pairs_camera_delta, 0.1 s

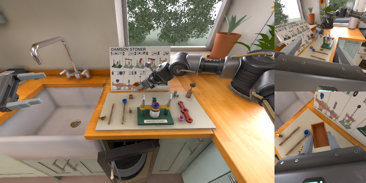R 17 -34 648, -59 30 74, 56 -51 65, 42. L -346 -15 351, 91 -20 36, 38 77 -52, 110. Base. Camera 510, 0 -79 -62

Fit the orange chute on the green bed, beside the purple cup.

R: position x=+23 y=-1 z=-26 rotation rx=+0.0 ry=+10.8 rz=+9.0 grip=-4 | L: position x=+0 y=+0 z=+0 rotation rx=+0.0 ry=-0.1 rz=+0.0 | base forward=+0 left=+0 turn_left=+0.0
